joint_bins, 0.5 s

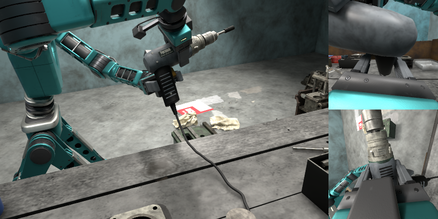R joints -31 105 38 104 -47 63 -171, 447 -298 232, 27 58 -77, 21 -81 -54, 64. L joints 46 -18 -69 57 -14 26 -138, 396 -350 172, 4 -95 31, -97 -11 -20, 61. Torso joints 140. Camera 188 -1016 416, 25 87 -43, 95 -31 -7

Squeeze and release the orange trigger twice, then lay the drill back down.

128 128 128 128 128 128 128 146 128 127 128 127 128 128 128 140 128
